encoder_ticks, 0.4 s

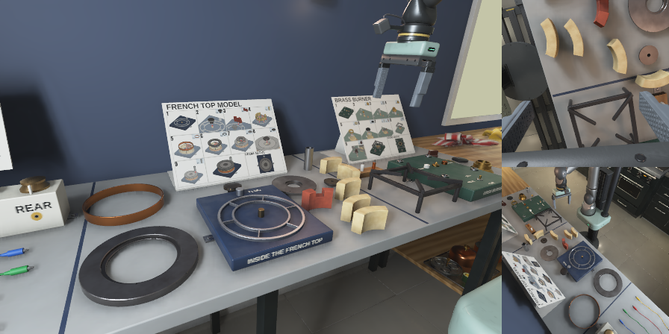R joints -4 -5 5 102 3 78 106, 417 72 1176, 8 6 -100, 99 -13 7, 110. Torso joints 473. Base. Camera -44 668 1236, 85 -39 -34, -42 -91 1
2003,1989,2104,3212,2085,2936,3249,110,473,0,0,2048

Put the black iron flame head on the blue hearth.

2000,1996,2105,3210,2106,2917,3245,110,473,0,0,2048
